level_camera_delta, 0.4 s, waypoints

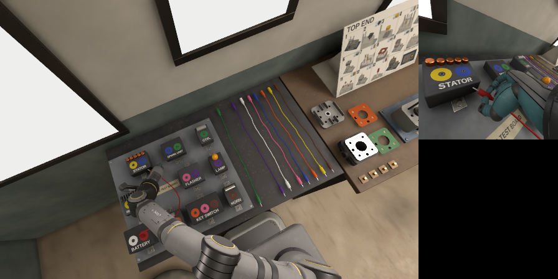R -274 869 195, -32 93 20, 53 0 85, 2, tips 15 28 90, 15 48 92, 6 36 55. Base. Camera 901, -6 93 36, 100 6 0

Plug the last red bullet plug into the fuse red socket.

R500490500500500500498t500504498i501495498m500500500 B500500500
